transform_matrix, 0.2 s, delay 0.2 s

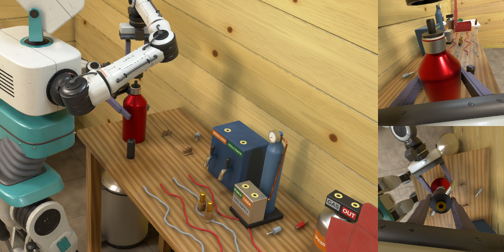R 466 -28 307, 0 0 -100, 84 -54 0, 52. L 467 -40 125, 8 -94 -34, -100 -9 0, 93. Base. Camera -798 -1426 1131, 65 58 -49, 69 -72 9
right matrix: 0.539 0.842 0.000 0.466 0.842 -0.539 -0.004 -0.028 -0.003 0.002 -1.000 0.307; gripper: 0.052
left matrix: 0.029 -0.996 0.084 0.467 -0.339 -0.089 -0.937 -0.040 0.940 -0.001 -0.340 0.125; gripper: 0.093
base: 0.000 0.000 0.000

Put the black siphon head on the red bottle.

right matrix: 0.540 0.842 0.002 0.466 0.842 -0.540 0.006 -0.029 0.006 -0.001 -1.000 0.272; gripper: 0.037
left matrix: 0.029 -0.996 0.082 0.466 -0.339 -0.087 -0.937 -0.041 0.940 -0.001 -0.340 0.125; gripper: 0.075
